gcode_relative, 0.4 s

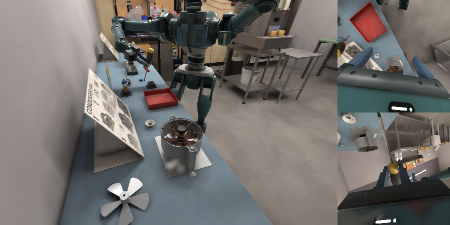R 460 -126 264, 16 92 -35, -99 17 0, 27. L 406 95 379, 0 0 -100, 0 100 0, 110. Base. Camera 1174 331 508, -75 -35 -56, -42 91 0

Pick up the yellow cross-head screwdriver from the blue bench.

T1 G91 G1 X0.0 Y0.0 Z0.0 A0.0 B0.0 C0.0 S0.5
M100 (base) 10.6 33.6 -2.7
